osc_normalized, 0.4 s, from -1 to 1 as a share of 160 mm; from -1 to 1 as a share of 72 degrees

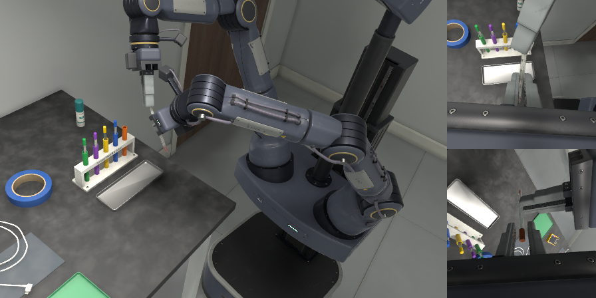R 478 -294 302, 27 50 -82, 34 75 57, 18. L 478 -245 261, -6 -62 -79, -100 4 4, 7. Camera 1000 325 907, -61 -43 -67, -69 71 17

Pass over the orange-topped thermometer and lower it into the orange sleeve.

[0.000, 0.000, 0.000, 0.000, 0.000, 0.000, 1.00, 0.003, -0.001, 0.001, 0.001, 0.001, -0.001, 0.60]
